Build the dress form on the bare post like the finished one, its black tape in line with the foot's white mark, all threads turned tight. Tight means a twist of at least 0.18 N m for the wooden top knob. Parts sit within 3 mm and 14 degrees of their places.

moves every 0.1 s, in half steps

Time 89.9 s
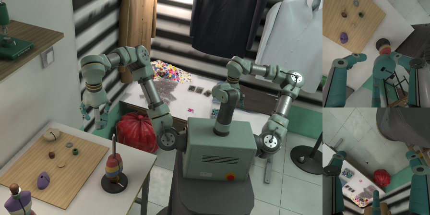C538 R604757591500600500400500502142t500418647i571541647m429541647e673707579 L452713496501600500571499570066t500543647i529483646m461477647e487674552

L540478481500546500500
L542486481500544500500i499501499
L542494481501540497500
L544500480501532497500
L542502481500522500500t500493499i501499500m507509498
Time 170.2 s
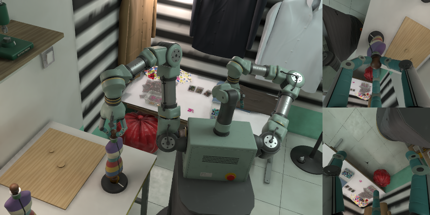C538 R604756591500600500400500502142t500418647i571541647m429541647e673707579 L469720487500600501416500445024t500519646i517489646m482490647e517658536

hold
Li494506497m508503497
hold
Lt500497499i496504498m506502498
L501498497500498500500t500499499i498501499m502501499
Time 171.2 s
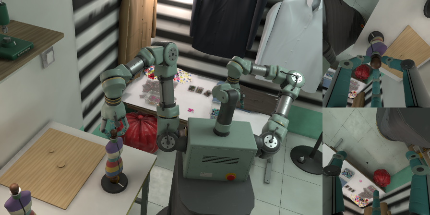C538 R604756591500600500400500502142t500418647i571541647m429541647e673707579 L469720487500600501437500422032t500523646i521487646m479487647e514659539

L502498499500372500500t500503500
L501498497500366500500t500502500
L501498497500364500500i501500500
L501498497500364500500
L501498497500364500500
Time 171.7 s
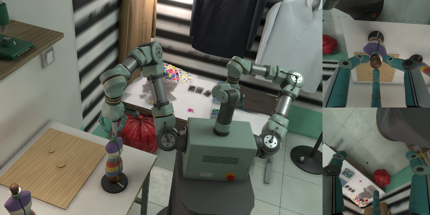C538 R604757591500600500400500502142t500418647i571541647m429541647e673707579 L469720487499600500533500406036t500526646i522487646m477487647e499667549

L501500497500364500500
L501500497500364500500t500501501
L501498497500364500500
L501498497500364500500
L502498496500364500500
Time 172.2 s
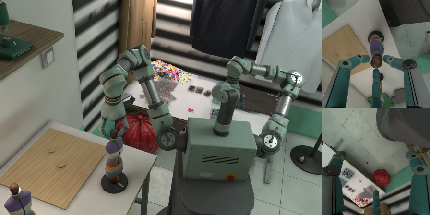C538 R604756591500600500400500502142t500418647i571541647m429541647e673707579 L469720487500600499598500479037t500527647i522487646m477487647e487674552

L503498498502364499500
L503498498501364502500
L501498497501364502500
L501498497500364500500
L501498497500364500500
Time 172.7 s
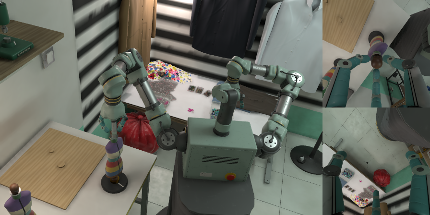C538 R604756591500600500400500502142t500418647i571541647m429541647e673707579 L469720487501600499569500573037t500527647i522487646m477487647e479679553

L502498499500364500500
L503498498500364500500
L502498496501364502500
L502498496501364502500e478516499
L502498496500362500500
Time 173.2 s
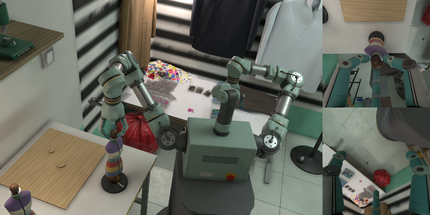C538 R604756591500600500400500502142t500418647i571541647m429541647e673707579 L469720487500600500473500596037t500527647i522487646m477487647e475682552

L503498498500362500500
L502498499500364500500
L502498499500364500500
L503498498500366500500t500495500i497502500m504503500
L502498496500382500500t500494500i496502500m505503500
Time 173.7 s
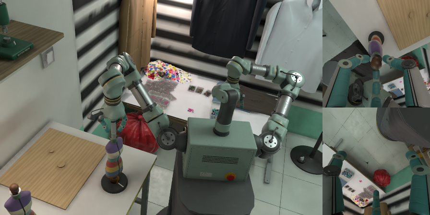C538 R604757591500600500400500502142t500418647i571541647m429541647e673707579 L469720487501600500404500528033t500524647i521487646m479488647e472684551

L502498496500404500500i496502500e491508501
L501498497500444500500t500495499i496502500m505503499
L502498499500484500500t500499500i500501500m502501499
L502498499501530502500t500496498i496503498m506504497
L502498496501566502500t500495498i495503497m508505496
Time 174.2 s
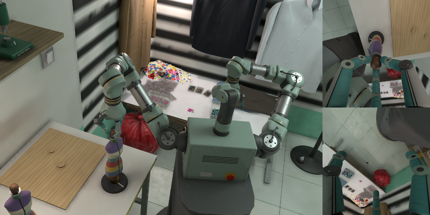C538 R604757591500600500400500502142t500418647i571541647m429541647e673707579 L469720487500600501400500506025t500519646i518489646m482489647e471685551

L502496496500598500500t500494497i493504496m508505496
L502496496500618500500t500495498i494504497e506498506
L501496497500630500500m509504496
L502496496500634500500i496504498m509503496
L502496496500634500500i495504498m510503496
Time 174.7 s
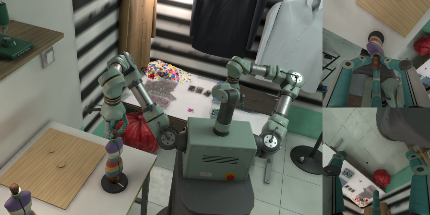C538 R604756591500600500400500502142t500418647i571541647m429541647e673707579 L469720487501600500443500582024t500519646i517490645m482490646e472684551

L502496496500634500500t500494497i494505497m511504495
L502496496500634500500t500493497i493505497m512504495e516492507
L502496496501634502500t500492497
L502496496501634502500
L501496497500634500500i492505496
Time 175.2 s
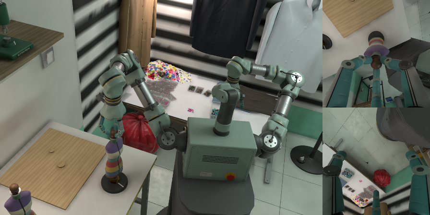C538 R604757591500600500400500502142t500418647i571541647m429541647e673707579 L469720487500600500539500592023t500519646i517491646m483491646e476681552

L500496496500634500500e523490507
L500496496500634500500
L500496496500634500500
L501496497500634500500
L501496497500634500500
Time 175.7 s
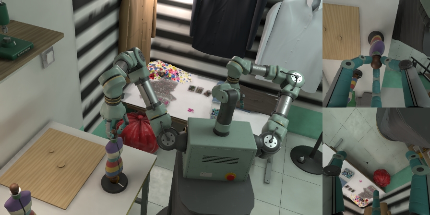C538 R604756591500600500400500502142t500418647i571541647m429541647e673707579 L469720487501600499596500526023t500520646i517491646m483491646e482678553

L501496497501634502500
L501496497501634502500
L501496497500634500500
L501496497500634500500
L501496497500634500500t500493497i493503497m508503497e547474492
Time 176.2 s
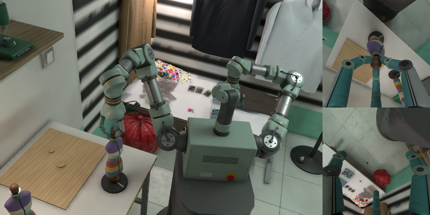C538 R604756591500600500400500502142t500418647i571541647m429541647e673707579 L469720487500600500567500425023t500519646i518491646m483490646e491672551

L501496497501634502500t500494497m507503497
L501496497501634502500i494502498
L501496497501634502500m506503497
L501496497498634501500t500495498
L501496497498634501500
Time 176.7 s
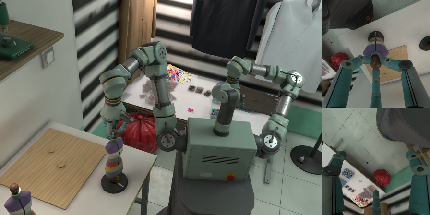C538 R604756591500600500400500502142t500418647i571541647m429541647e673707579 L469720487500600501482500402024t500519646i518489646m483490646e503665546

L501496497500630500500
L501496497500616500500i494505497m507503497
L501496497500594500500
L502496499501558502500
L503496498501528502500
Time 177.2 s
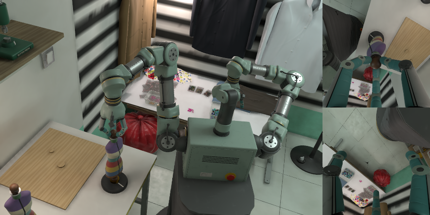C538 R604757591500600500400500502142t500418647i571541647m429541647e673707579 L469720487500600501416500446024t500519646i518489646m483490646e514659539

L502496496
hold
hold
L501496497500498500500t500497499i496504498m506502498
L501496497500492500500t500499499i499501499m502501499
L501496497500472500500t500501500i501500500m499500500
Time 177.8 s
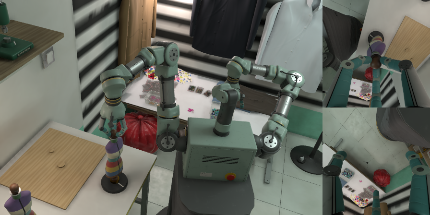C538 R604757591500600500400500502142t500418647i571541647m429541647e673707579 L469720487500600501416500446024t500519646i518489646m482489647e515659538

L501498497500448500500t500502500i502499500m498499500
L501498497500416500500t500503500i503498500m497498500
L502500499500388500500t500504500i504497500m496498500
L502500499500372500500t500504500i502498500
L502498499500364500500t500504500i502499500
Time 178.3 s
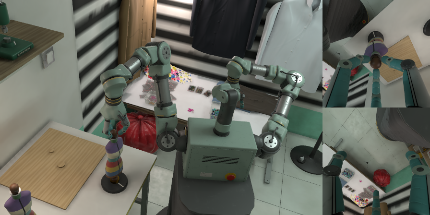C538 R604757591500600500400500502142t500418647i571541647m429541647e673707579 L469720487499600500464500407034t500523646i522487646m478487647e505664546

L501498497502364499500
L501498497502364499500
L501498497500364500500
L501498497500362500500
L501498497500362500500t500500501
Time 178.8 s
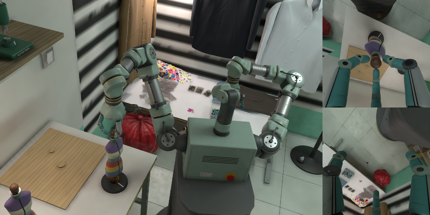C538 R604756591500600500400500502142t500418647i571541647m429541647e673707579 L469720487500600499553500415036t500526646i522486646m477487647e492671551

L502498496500362500500
L502498496500364500500
L502498496500364500500
L501498497500364500500
L501498497500362500500
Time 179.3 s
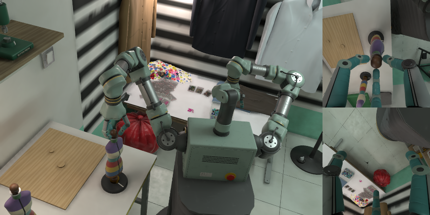C538 R604756591500600500400500502142t500418647i571541647m429541647e673707579 L469720487500600499600500502037t500526647i522486646m477487647e482677553

L502498499501362502500
L502498499501362502500
L503498498501364502500
L502498496500364500500
L502498496500364500500e476518498
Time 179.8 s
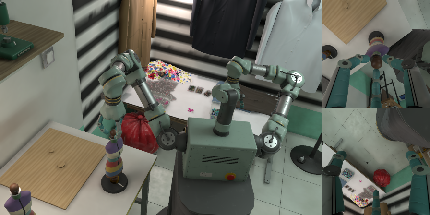C538 R604756591500600500400500502142t500418647i571541647m429541647e673707579 L469720487500600499540500592037t500526647i522486646m477487647e477681552

L501498497500362500500
L501498497500362500500
L503498498500362500500
L503498498500362500500
L503498498501362502500
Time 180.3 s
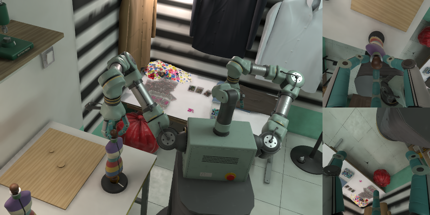C538 R604756591500600500400500502142t500418647i571541647m429541647e673707579 L469720487501600500441501581037t500526647i522486646m477487647e473684552

L502498496501364502500e488510500
L502498496500366500500t500495500i497502501m504503500
L501498497500382500500t500494500m505503500
L502498499500404500500t500494500i496503501
L502498499500444500500t500496500i495503500m505503500
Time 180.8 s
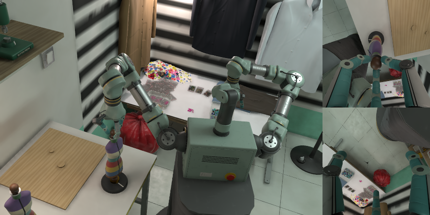C538 R604756591500600500400500502142t500418647i571541647m429541647e673707579 L469720487500600500400500501028t500521647i520488647m481488647e471685551

L503498498500484500500t500497499i496502498m504503498
L502498496500530500500t500495497i493504496m508505496
L502498496500566500500e502500503
L501496497500598500500t500495497i495504497
L501496497500618500500
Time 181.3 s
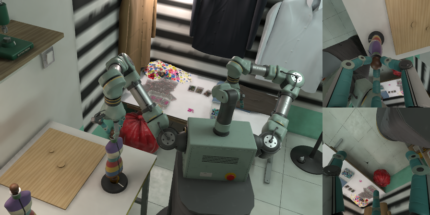C538 R604756591500600500400500502142t500418647i571541647m429541647e673707579 L469721487500600500401500515024t500519646i517490646m482490647e471685551

L501496497500630500500m509503496e509496506
L502496496500634500500t500494498i495505497
L502496496500636500500m510504495
L502496496501634502500t500493497i493505497m511504495e513494506
L502496496501634502500t500492497m512504495
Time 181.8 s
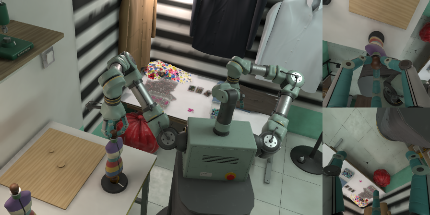C538 R604757591500600500400500502142t500418647i571541647m429541647e673707579 L469721487501600500466500594024t500519646i517490646m482491646e473683552

L502496496500634500500m511504495
L502496496500636500500
L502496496500636500500
L502496496500636500500
L500496496500634500500e523486507
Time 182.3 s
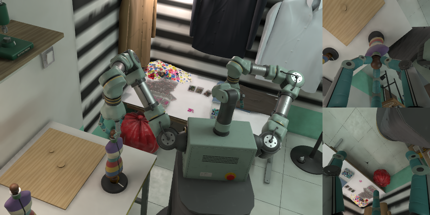C538 R604757591500600500400500502142t500418647i571541647m429541647e673707579 L469721487500600499562500579023t500520646i517491646m482491646e477681553

L500496496500634500500
L500496496500634500500
L501496497500636500500
L502496496500636500500
L501496497500636500500
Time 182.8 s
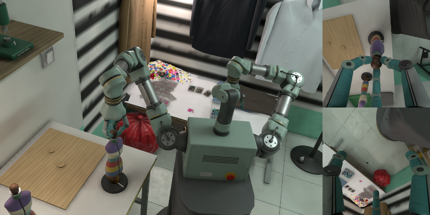C538 R604757591500600500400500502142t500418647i571541647m429541647e673707579 L469721487500600499600500499023t500520646i517490646m483491646e483676553

L501496497500632500500i493506496e541478498
L501498497500616500500
L501498497501596502500
L501498497501560502500i494509496m510502496
L501496497500530500500
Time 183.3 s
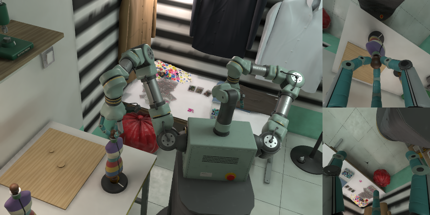C538 R604757591500600500400500502142t500418647i571541647m429541647e673707579 L469721487500600500564500423023t500519646i517488646m483492646e491672551

hold
L501498497500502500500t500492496i494511495m510500496
hold
Lt500494497i495507497m507501497
Lt500498499i498502499m502500499
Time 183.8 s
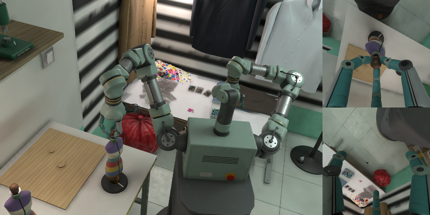C538 R604756591500600500400500502142t500418647i571541647m429541647e673707579 L469721487500600500558500419023t500519646i518490646m483492646e491671551

L501498497500498500500t500501500i500499500m499500500
L501496497500494500500t500502500i501499500m498499500
L501496497500490500500t500503500i503498500m497499500
L502496499500486500500t500504500i504498500m496498500
L502496499500486500500t500505500i504498500m496497500
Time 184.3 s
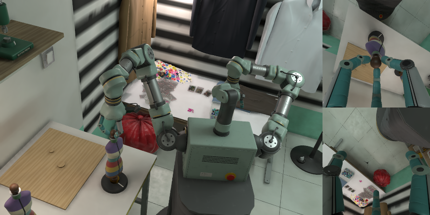C538 R604757591500600500400500502142t500418647i571541647m429541647e673707579 L469720487500600500562500422030t500523646i521487646m480491646e491672551

L502496499500490500500i502499500
Li501500500m498497501
hold
Lt500497500i497502500m502500501
Lt500491500i496503500m504502500
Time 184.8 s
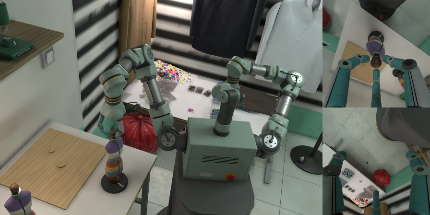C538 R604757591500600500400500502142t500418647i571541647m429541647e673707579 L469720487500600499566500425034t500525646i522487646m478487647e491672552

Lt500496500
Lt500496500i496503500m505502500
Lt500501500i496502500m504502500
Li496502500m504502500
Lt500493497i492505496m508505496
Lt500486494i484510491m515509491
Lt500484493i481511488m518510489
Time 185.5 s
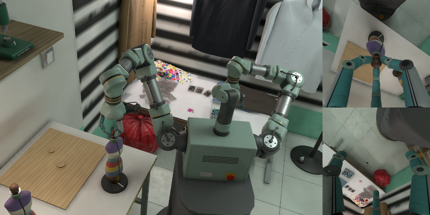C538 R604757591500600500400500502142t500418647i571541647m429541647e673707579 L469720487500600500566500424022t500519646i517490646m484491646e491672552

L502502496t500483492i478512486m520511487
L502504496i479512487
L501506497
L501508497500502500500t500482491i476514485m522513486
L501508497500514500500t500480489i474515482m525515483
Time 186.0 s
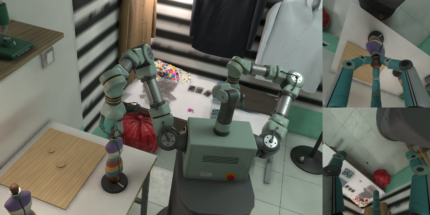C538 R604757591500600500400500502142t500418647i571541647m429541647e673707579 L469720487499600499565500424021t500518645i517490646m485491645e490672552

L501508497502530499500t500478487i471516479m527516480
L501508497502552499500t500478488
L501508497502570499500i472518480m528515480
L500506496500588500500i474519480m529513481
L498506497500602500500
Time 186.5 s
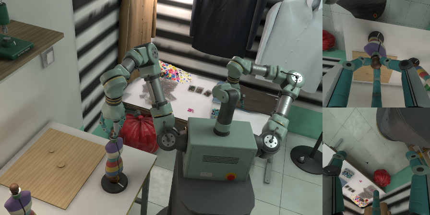C538 R605757591500600500400500502142t500418647i571541647m429541647e673707579 L470720487499600499524500403021t500518645i514488645m483492645e495669550

L498506497500610500500e542478488
L499506498502612499500
L499506498502600499500i475520481m530512481
L499506498502584499500
L499506498500566500500
